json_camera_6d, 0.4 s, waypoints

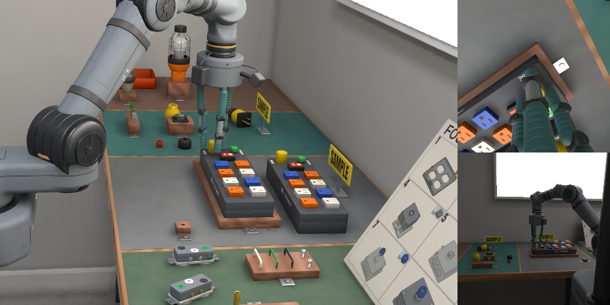R -32 -22 1593, -8 93 35, -33 -35 88, 32. Base. Camera 1425, 7 -94 -34
{"arm": {"position": [-0.032, -0.022, 1.593], "rotation": [-0.942, 0.047, -0.333, -0.328, -0.352, 0.877], "gripper": 0.032}, "base": [0.000, 0.000, 0.000]}

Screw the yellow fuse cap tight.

{"arm": {"position": [-0.032, -0.022, 1.592], "rotation": [-0.942, 0.047, -0.333, -0.328, -0.352, 0.877], "gripper": 0.000}, "base": [0.000, 0.000, 0.000]}
